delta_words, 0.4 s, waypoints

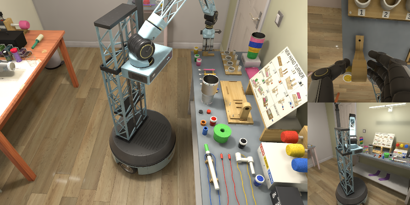R 416 1050 1710, 0 100 0, -5 0 -100, 49, tips 0 -38 176, 30 35 178, 0 35 178, -30 35 178. Base. Camera 1132, -2 70 71, 100 3 0

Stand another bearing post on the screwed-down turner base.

R left 1 tipaway 0 close 6t500505500i500496500m500496500r500496500 B500500500
